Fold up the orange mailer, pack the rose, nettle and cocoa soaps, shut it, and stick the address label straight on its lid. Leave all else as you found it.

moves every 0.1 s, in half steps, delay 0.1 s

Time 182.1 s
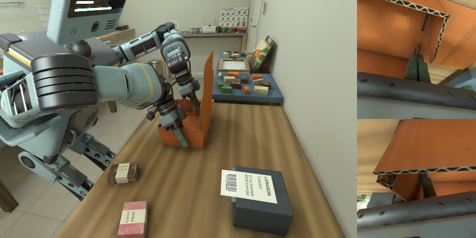C531 R503606383544586473526517595022e448532333 L519603437539592490525500597002e486536516

R503508498498500497496
hold
hold
R503502501496500498490
R503496501496500498490
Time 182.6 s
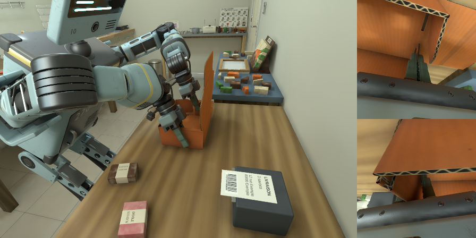C531 R504606383544585473526516595020e448532333 L519603437539592490525500597002e486536516

R503496498496500498491
R503504498494500499491e503490512
R502508496e507496515
R502510496e511502517
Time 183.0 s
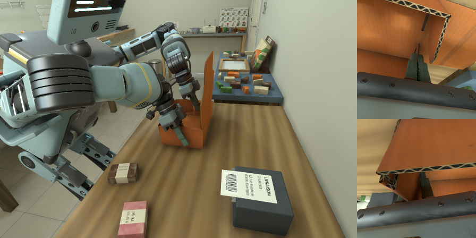C531 R504606383545586476526513596016e447531332 L519603437539592490524501597002e486536517

R502510496e511500517
hold
hold
hold
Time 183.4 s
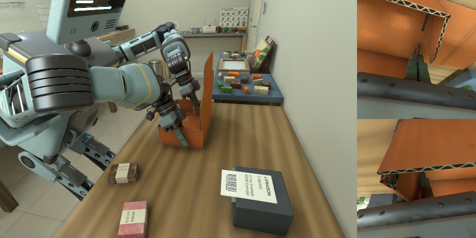C531 R504606383545586477526512596016e447532331 L519603437539592490525500597002e486535516

R502510496487502501510
R502518496487502501505
R503530498
R503540498
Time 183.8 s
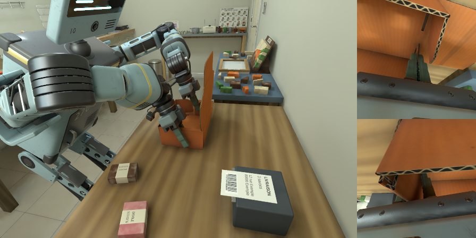C531 R504606383545586474526515595021e447532332 L519603437539592490525500597002e486535516

R503542498
R503538498
R503522498
R504504500
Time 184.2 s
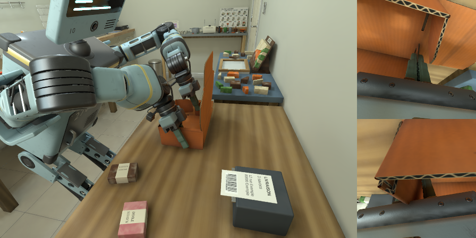C531 R503607383543587475525515596021e448532332 L519603437539592490525500597002e486536516

R506502498
hold
hold
R504504500497502495496
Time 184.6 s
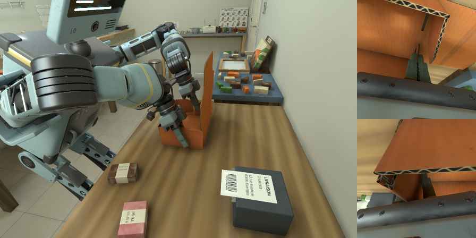C531 R503606383544586473526517595021e448532333 L519603437539592490525500597002e486535516

R503502498
hold
R503502498496500498500
R503504498
R503506498
R503512498
R503518498e506502510
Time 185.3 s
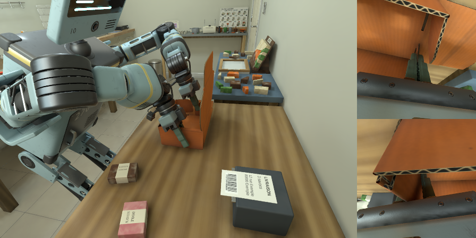C531 R504606383544586473526516595020e448532333 L519603437539592490525500597002e486535516

R503526498e508502512
R502532499e511512510
R501536497e512516507
R501538497
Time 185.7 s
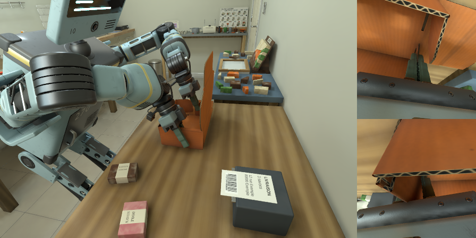C531 R504607383545585473527516595020e448532333 L519603437539592490525500597002e486536516

R501538497
hold
hold
R502530496494500499490
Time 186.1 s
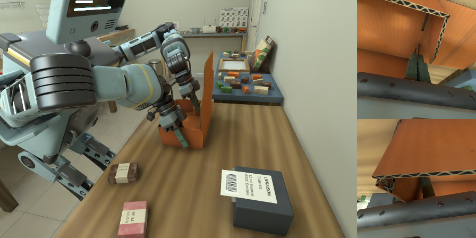C531 R504607383544586474526515595020e448532333 L519603437539592490525500597002e486536516

R501522497
R502516496
R502510496
hold
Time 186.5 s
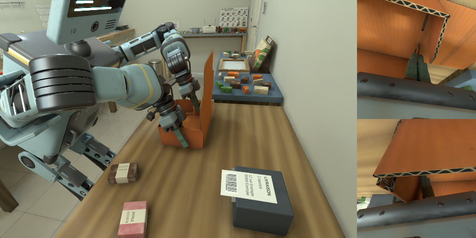C531 R503607383544586475527514595018e447532332 L519603437539592490525500597002e486536516

R502508496
hold
hold
L497514499501502502540
L497514499501502502540
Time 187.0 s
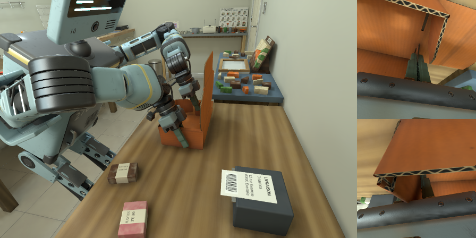C531 R503607383544586476527513595017e447532332 L519603437539592490525500597003e486536516

L502508499500502500540
L502500499498502501527
hold
L501500502500500500500
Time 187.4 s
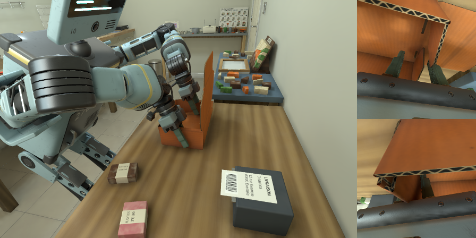C531 R503607383544586476527513595017e447532332 L518605437538592490526500597050e486536516

L501500502
L502496503
L502496506500500496500
L495502508497500492500
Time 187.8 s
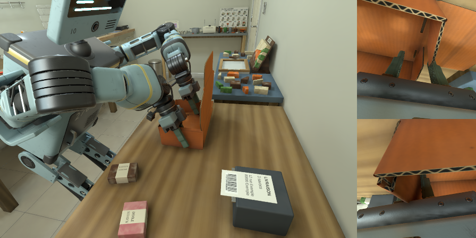C531 R504607383544586476527513595017e447532332 L519604437538592490526500597050e486536517

L489508509497500488500
L487510509496502486500
L492506505495502489500
L497504502
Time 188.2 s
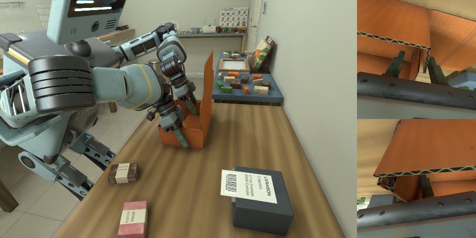C531 R504607383544586476527513595017e447532332 L516606439546588487527500596050e485536520

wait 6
L502502499
hold
hold
hold
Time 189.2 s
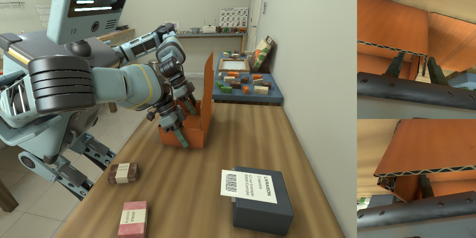C531 R504607383544586476527513596017e447532332 L516606439547587486527500596050e485537520

L502498499501500497460
L502496499501498497460
L501496497502498499460
L501498497500500500469
hold
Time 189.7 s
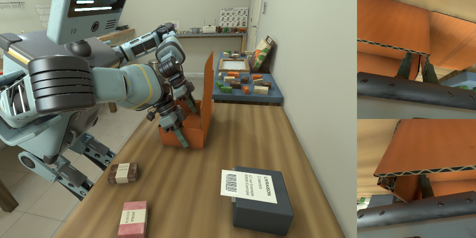C531 R504607383544586476527513596017e447532332 L516605439549587487526499597016e485536520

hold
hold
R501508497489500498510
R501508497489500498503 L503502501
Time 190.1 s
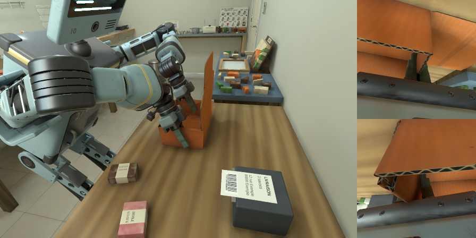C531 R504607383544587476526513596017e447532332 L516605439548587487526500597003e485536519

R499510498 L504506500
R499512498 L509510499
L512514500
L512518500
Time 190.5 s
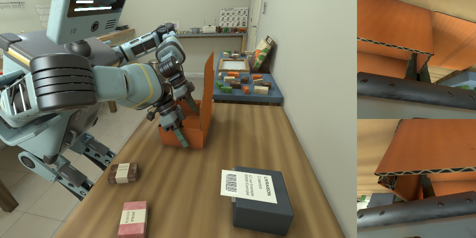C531 R504607383544586474526516595020e448532333 L516605438548586487527500596003e485537519

hold
R502514499496500498500
R502518499
R502522499
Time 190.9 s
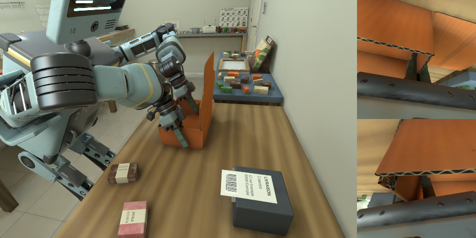C531 R503607383544586473527516595020e448532333 L517605438548586486527500596003e485537519

R500528500
R500534500
R502536499
hold
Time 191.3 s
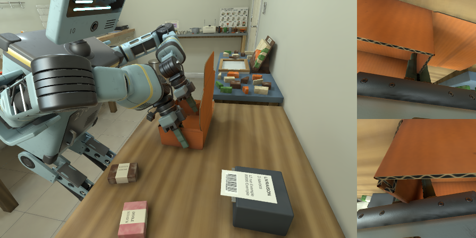C531 R503607383544586473527516595021e448532333 L517605438548586486527500596003e485537519

R502520499
R502506499
R503502498e501492509
Le502500492
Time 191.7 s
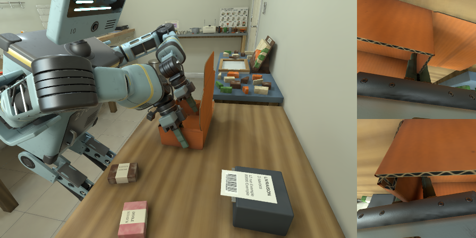C531 R503607383543586473527517595021e448532333 L517605438548586486527500596003e485537520

hold
hold
L508518502
L508518502502500499509
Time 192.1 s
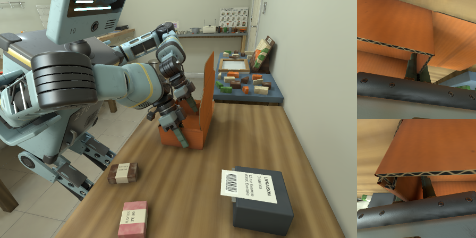C531 R503607383544586473527517595021e448531334 L517605438548586486527500596003e485536519

L507518500
L506516498502502499500
L504514500
L506514501501500502500
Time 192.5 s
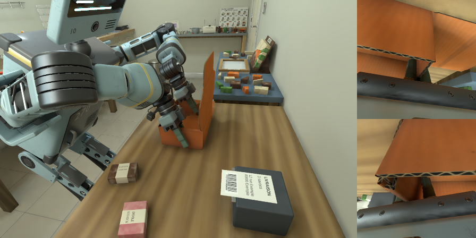C531 R503607383544586472527517595021e448531334 L517606438549586486528500596003e486537519

L506514501
L506512501
L504512500
L507512500
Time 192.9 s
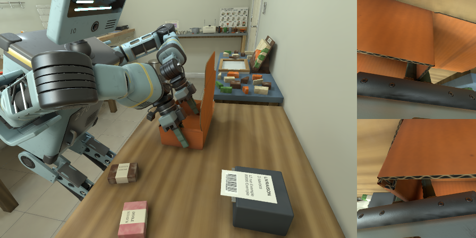C531 R503607383544585472527517595021e448531334 L518607438549586486528500596003e486537519

hold
hold
hold
R502512499499502498500
